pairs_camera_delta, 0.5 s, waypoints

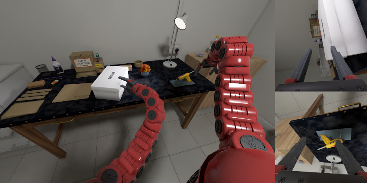R 445 -121 675, 21 37 91, -98 2 22, 80. L -107 -63 651, -71 -33 62, 11 82 57, 52. Camera 538, 0 -76 -65

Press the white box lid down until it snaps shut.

R: position x=+0 y=+0 z=+0 | L: position x=-73 y=-88 z=+72 rotation rx=-13.1 ry=+18.8 rz=+4.5
